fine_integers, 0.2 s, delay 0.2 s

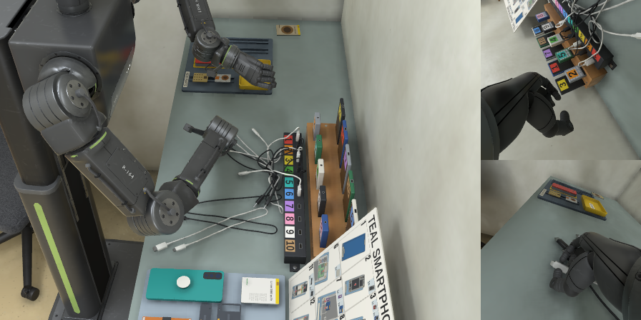R 283 145 3, -36 8 -93, 21 98 0, 6, tips 14 26 90, 15 53 92, 5 36 62, -9 34 55, -18 33 50. L 452 262 166, 80 43 -42, -47 88 0, 13, tips 14 -22 90, 14 -57 91, 5 -36 62, -8 -34 56, -18 -33 50. Base. Camera 492 -991 1109, -7 70 -71, 99 11 0
28307,14506,282,-2926,-27476,-550,618,1446,2566,9039,1483,5271,9164,515,3616,6249,-871,3362,5529,-1780,3311,4984,45202,26234,16579,-4921,19582,3166,1264,1422,-2162,9016,1427,-5735,9149,547,-3636,6247,-848,-3383,5560,-1799,-3318,5018,0,0,0

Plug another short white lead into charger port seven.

28284,14459,-365,-2936,-27476,-523,143,1443,2962,9039,1522,4859,9181,460,3638,6198,-879,3371,5529,-1816,3304,4949,45145,26266,16555,-4921,19583,3164,1266,1367,-2107,9050,1451,-5756,9147,549,-3704,6236,-850,-3388,5590,-1723,-3333,5017,-11,-17,-1
